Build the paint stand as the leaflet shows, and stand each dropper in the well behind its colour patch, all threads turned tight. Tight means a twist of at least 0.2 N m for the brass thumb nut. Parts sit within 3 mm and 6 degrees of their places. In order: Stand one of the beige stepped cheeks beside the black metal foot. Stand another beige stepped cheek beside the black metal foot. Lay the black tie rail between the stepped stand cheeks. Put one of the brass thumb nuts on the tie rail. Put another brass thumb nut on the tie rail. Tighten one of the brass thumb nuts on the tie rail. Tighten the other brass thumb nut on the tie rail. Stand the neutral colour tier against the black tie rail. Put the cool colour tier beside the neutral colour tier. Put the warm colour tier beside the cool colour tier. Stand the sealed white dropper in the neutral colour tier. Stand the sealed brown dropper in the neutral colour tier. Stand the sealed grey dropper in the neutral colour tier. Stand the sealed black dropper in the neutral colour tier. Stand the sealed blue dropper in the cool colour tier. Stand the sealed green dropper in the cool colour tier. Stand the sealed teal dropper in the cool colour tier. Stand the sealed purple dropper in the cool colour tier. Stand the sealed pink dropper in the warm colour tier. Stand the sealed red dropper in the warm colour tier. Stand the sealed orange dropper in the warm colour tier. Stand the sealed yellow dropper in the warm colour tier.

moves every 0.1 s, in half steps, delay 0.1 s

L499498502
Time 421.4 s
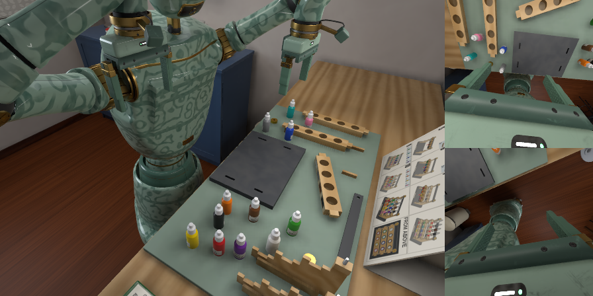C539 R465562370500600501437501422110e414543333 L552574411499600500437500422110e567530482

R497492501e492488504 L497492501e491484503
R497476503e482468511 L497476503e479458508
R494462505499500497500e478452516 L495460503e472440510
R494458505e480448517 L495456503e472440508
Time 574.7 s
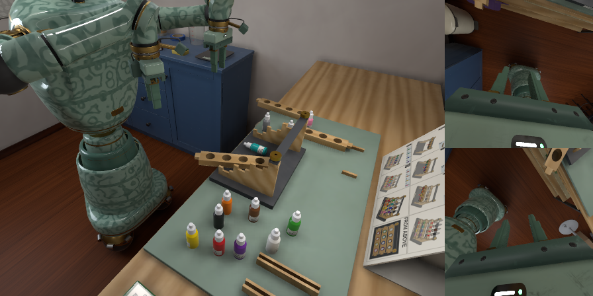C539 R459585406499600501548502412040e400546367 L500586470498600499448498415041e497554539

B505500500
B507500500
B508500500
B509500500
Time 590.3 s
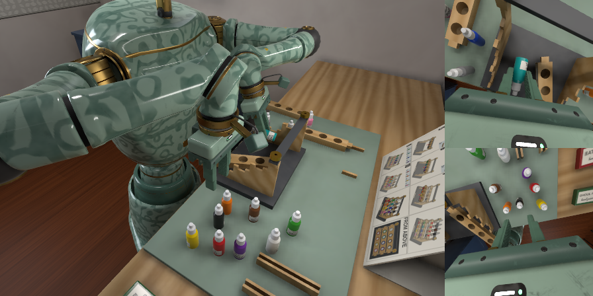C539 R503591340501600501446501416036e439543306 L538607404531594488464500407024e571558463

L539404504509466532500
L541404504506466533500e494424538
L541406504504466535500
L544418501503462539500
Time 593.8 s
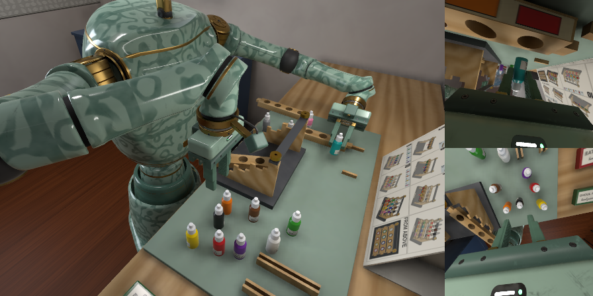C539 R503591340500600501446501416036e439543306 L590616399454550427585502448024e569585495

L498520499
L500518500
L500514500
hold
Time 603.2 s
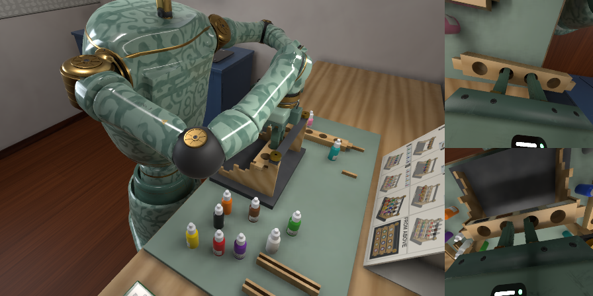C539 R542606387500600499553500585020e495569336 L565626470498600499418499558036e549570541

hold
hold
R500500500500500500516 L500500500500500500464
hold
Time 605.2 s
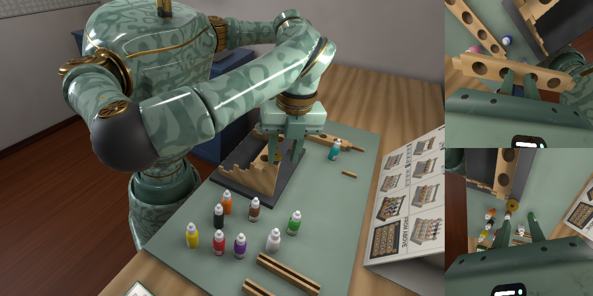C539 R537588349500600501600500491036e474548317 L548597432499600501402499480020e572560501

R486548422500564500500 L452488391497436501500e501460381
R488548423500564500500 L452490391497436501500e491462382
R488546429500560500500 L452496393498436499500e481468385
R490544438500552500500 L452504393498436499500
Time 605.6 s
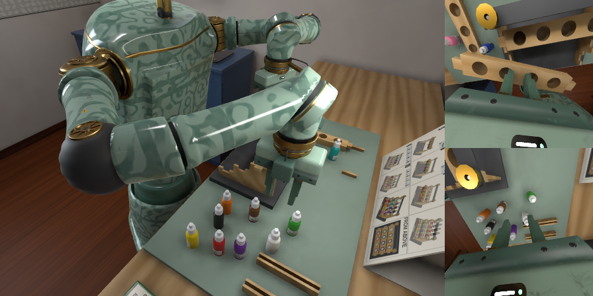C539 R534598332500600501585500447036e466552312 L538595409499600501421500438020e573551475

R491538453498540499500 L459520410497446501500
R494530473498524499500 L472542441496464501500
R497518489500512500500 L486550471496480501500
R501506498 L495538488
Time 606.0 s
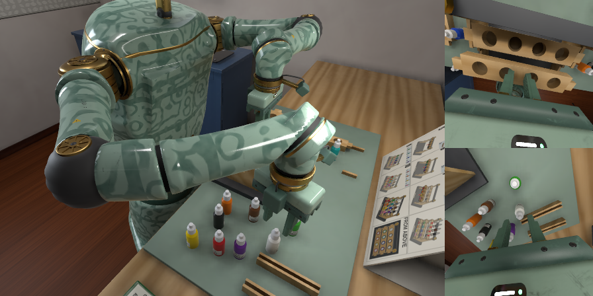C539 R533606324500600501569500427036e462556310 L531601394500600501446501416020e568548457

L497520495
L498506499
hold
hold
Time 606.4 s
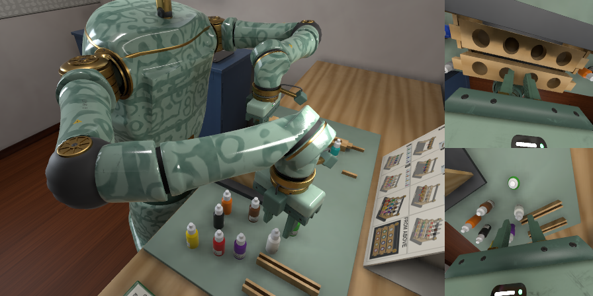C539 R533606323500600501568501427036e462556310 L530605393499600500448500415020e568552455

R499500502
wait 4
L501506498
L503514499e501520498
L503516499
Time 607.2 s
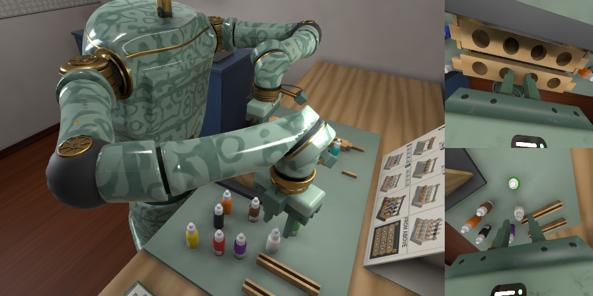C539 R533607324500600501568500427036e462557310 L531605392499600500448500415020e568553455

L502514501
R499498502 L500514500
L497516501
L497516501
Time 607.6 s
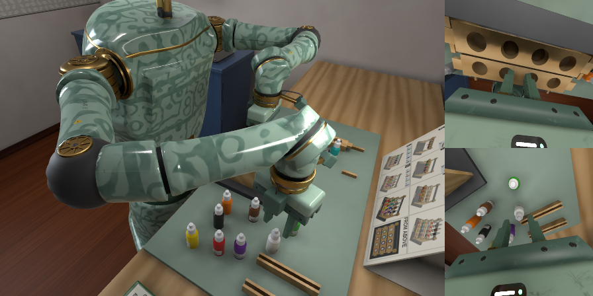C539 R533607324500600501568500427036e462557310 L531609392499600500448500415020e568556455

L499516502
L499516502
L500516500
hold
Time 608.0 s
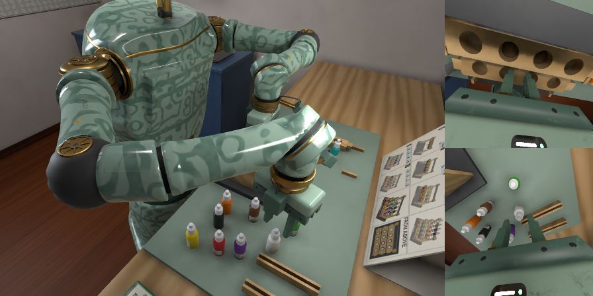C539 R533607324500600501568501427036e462557310 L531612392499600500447500415020e568559455

hold
hold
L499500502
L499500502500500500516
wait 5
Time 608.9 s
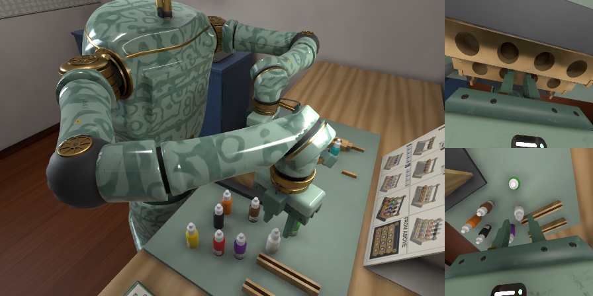C539 R533607324500600501568501427036e462557310 L531614392499600500447500415020e568560455

hold
hold
L498494499
L500472500
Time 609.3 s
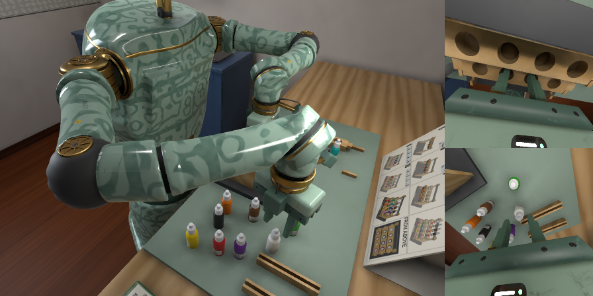C539 R533607324500600501568501427036e462557310 L531614392499600500447500415036e568560455

L505448504500504500500
L519424514500518500500e506458521
L535414523500532500500e510460535
L552420535500544500500e512468548
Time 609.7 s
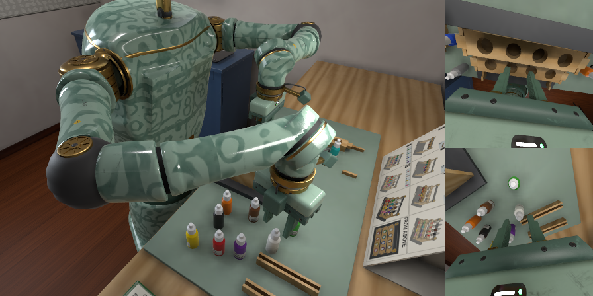C539 R533607324500600501568501427036e462557310 L534602394499600500440499420036e569554457

L565434541500554500500e514484555
L570444545500560500500e514494557
L571454547502562501500e512500556
L577470549503566499500e511514554
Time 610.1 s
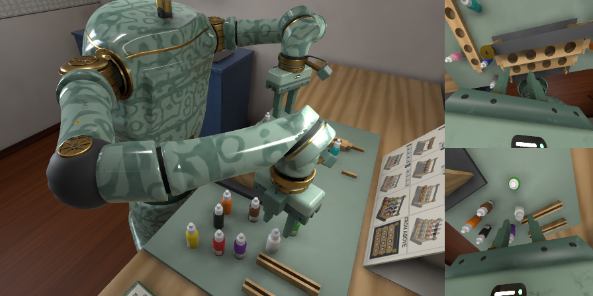C539 R533607324500600501568501427036e462557310 L547589402498600499414498448036e572550468

L578492552501568498500e509522557
L575526548501564498500e508542555
L570554545501558498500e505554552
L563570540503554499500e502564547
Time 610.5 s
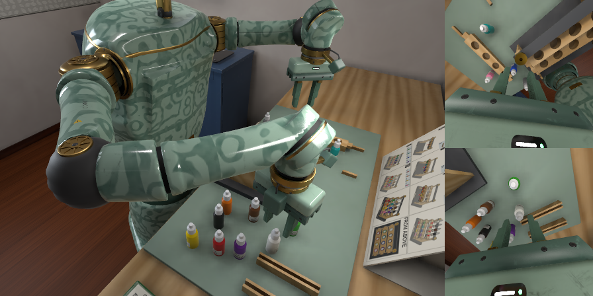C539 R533607324500600501568500427036e462556310 L563590412498600499400498493036e574555480

L561574540501552498500
L562576538501552498500
L560578537501550498500
L552572535501544498500
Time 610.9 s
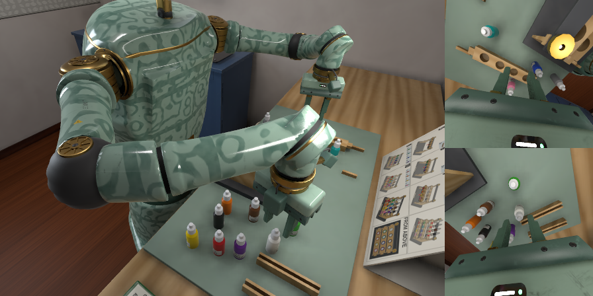C539 R533607324500600501568500427036e462557310 L576606420498600500405498531036e573569489

L542562528501536498500
L528546519501524498500
L513532510501512498500
L505514504500504500500
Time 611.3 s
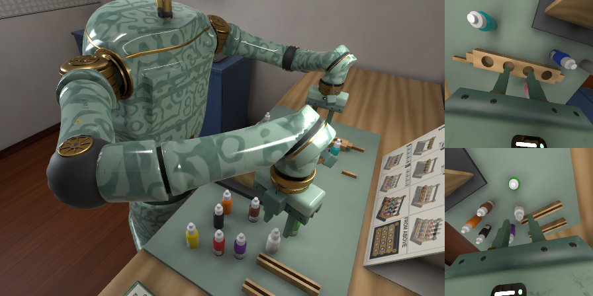C539 R533607324500600501568500427036e462557310 L584618425498600500414498551036e570582493

L500504500500502500500
hold
hold
L497508501
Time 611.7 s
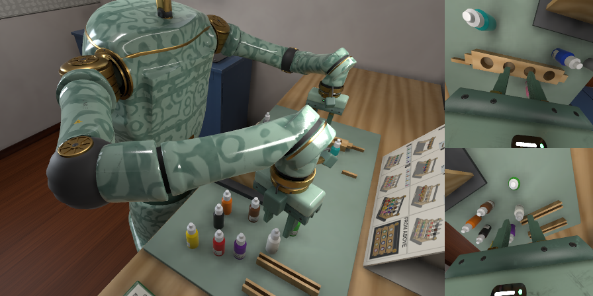C539 R533607324500600501568500427036e462557310 L584619425498600500415498553036e570584493

L496518501e492522500
L496528501
L498532499499500497500
L500526500
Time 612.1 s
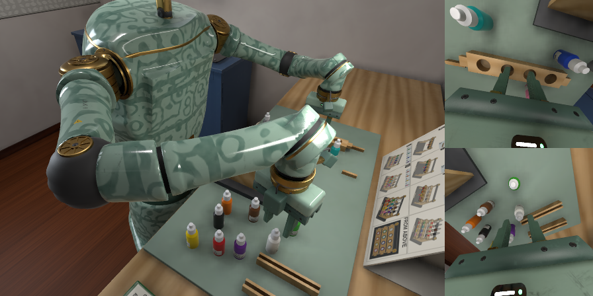C539 R533607324500600501568500427036e462557310 L584623425498600500415498553036e569587493

L499516502
L499506502
L498502499500500500500
hold
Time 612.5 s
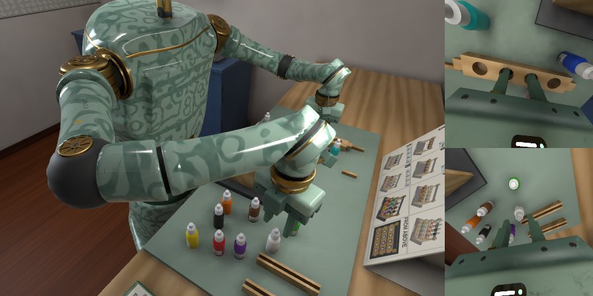C539 R533607324500600501568500427036e462557310 L584626425499600499415499553036e567591493

hold
L499498502500500500464
hold
hold
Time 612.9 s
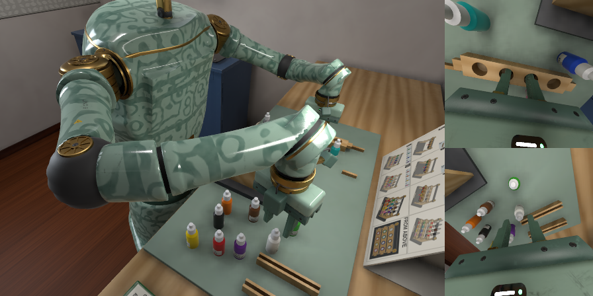C539 R533607324500600501568500427036e462557310 L584627425499600499415499553031e567591493

hold
L500494500
L498478499
L496456501500498500500
L490428499500496500500
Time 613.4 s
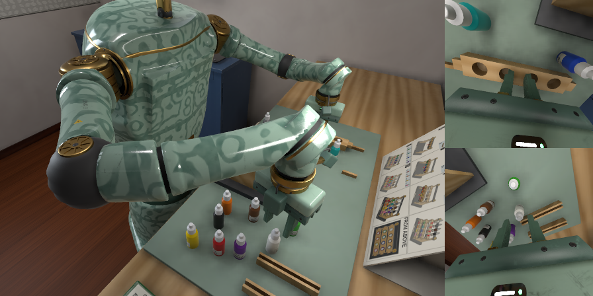C539 R533607324500600501568501427036e462557310 L584626425499600500415499553020e568589493

L485406495500492500500
L474394490500482500500
L459394483499472502500
L439404475499458502500
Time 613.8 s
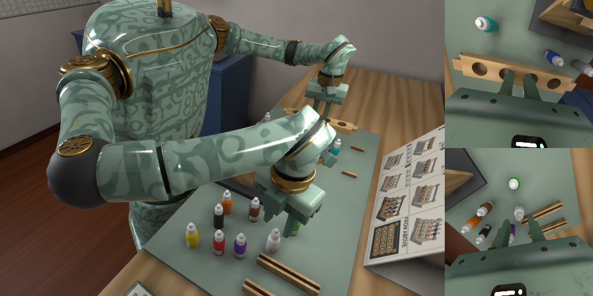C539 R533607324500600501568501427036e462557310 L581608424500600500412500547020e572574493

L423416470499446502500
L415424465501440503500
L411428464501438503500
L406446460499436502500
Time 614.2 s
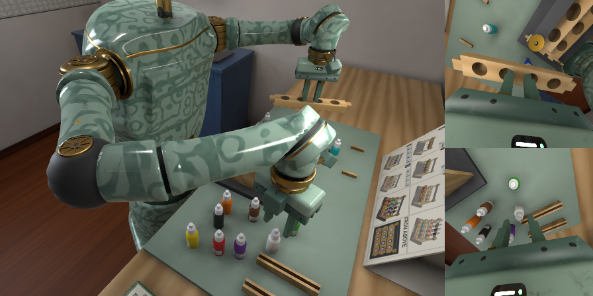C539 R533607324500600501568501427036e462557310 L569592419500600500402500518020e574554488

L402472459499432502500
L402506459499432502500e488462444
L404534460499434502500
L407554461499436502500
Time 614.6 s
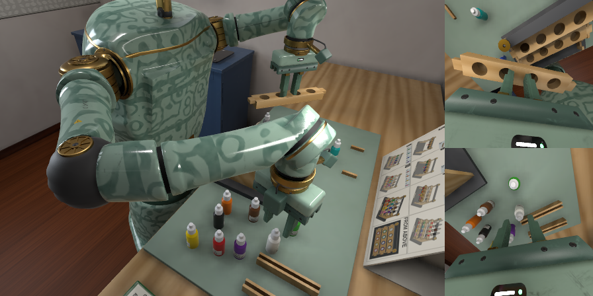C539 R533607324500600501568501427036e462556310 L548583410499600501406500466020e571540478

L413564463500438500500
L417570464498440499500
L420574467497444501500
L441574475497460501500e490532445
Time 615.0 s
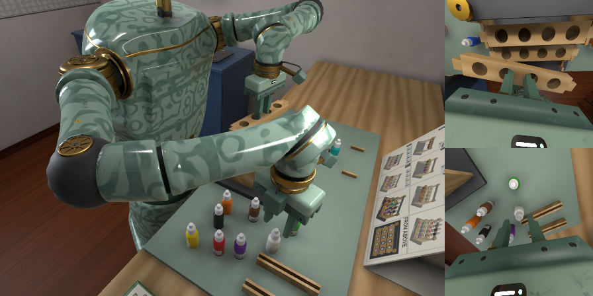C539 R533607324500600501568501427036e462556310 L530596402500600501431501428020e568538464

L462568486497476501500
L481552494499488502500
L492532498
hold
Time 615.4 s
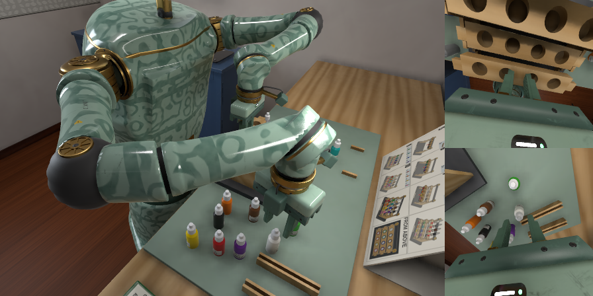C539 R533607324500600501568501427036e462557310 L521610399499600501447500415020e567545455

L497504501
hold
hold
R500522500 L503506499498500499500
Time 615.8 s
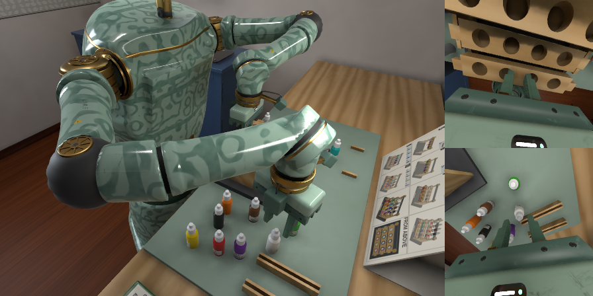C539 R533607324500600501568500427036e462557310 L521612399499600501448500415020e567546454

R500544500498500499500 L505514497
R498556499 L504516499
R498554499 L503514499
R498540499500500500500 L498514499
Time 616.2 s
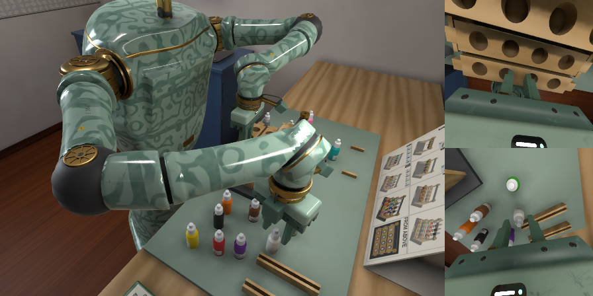C539 R533614324500600500568500427036e462561310 L521615398499600500448499415020e567548454

R499524502 L497516501
R499512502 L499516502
L499516502
L500516500
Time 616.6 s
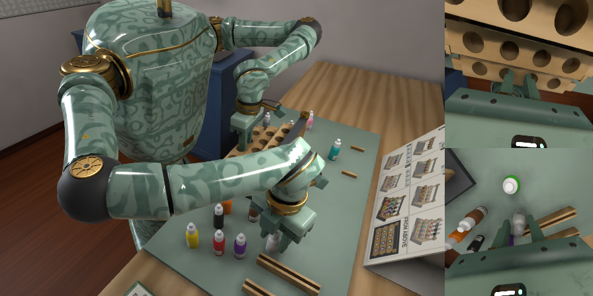C539 R533621324500600500568500427036e462564310 L521618398499600500447500415020e567550454

L498516499
hold
hold
L499500502
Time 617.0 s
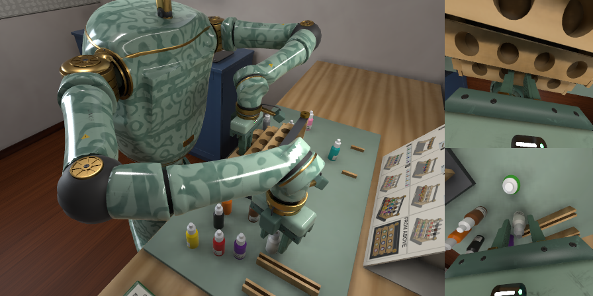C539 R533621323500600500568500427036e462564310 L521621398499600500447500415020e567552454

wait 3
R499498502500500500485 L499500502500500500516
hold
hold
R500498500500500500494
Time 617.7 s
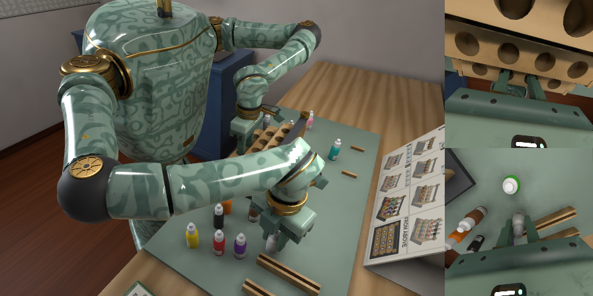C539 R533621324500600500568500427024e462564310 L521621398499600500447500415036e567553454

R499488502 L498484499
R500472506500504500500 L500460500
R503448518500508500500 L504432508499510497500e503460518
R506428529500512500500 L510416522497524495500
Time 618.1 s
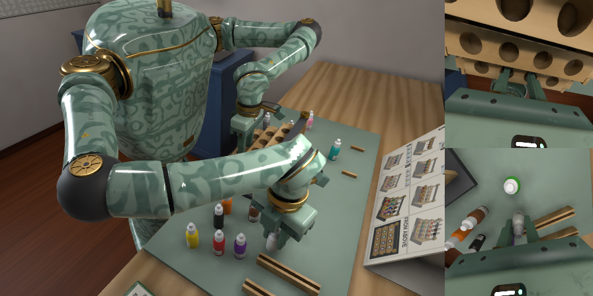C539 R533618324500600500567500426024e462563310 L521618398499600500447500415036e567550454

R509412538500518500500 L520422538495542494500
R510404547500522500500 L529444549494556494500
R513406560500528500500 L533468556494566494500
R515414572499534502500 L534486559494568494500e523532582
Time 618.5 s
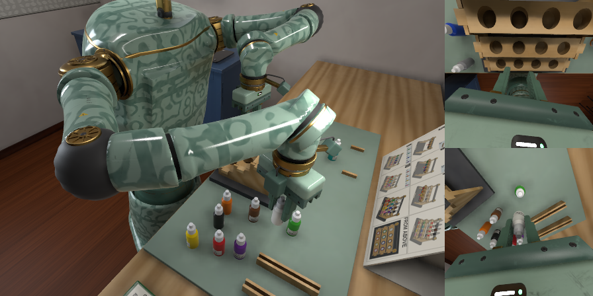C539 R535604330500600500560500420024e465552311 L525604403502600497430499428036e570543464

R519420581501540503500 L534494561492570493500e520548590
R519424588502542501500 L534496561491570495500e515556595
R519442594500544500500 L534496561490570497500
R523468601500548500500 L532496560490570497500
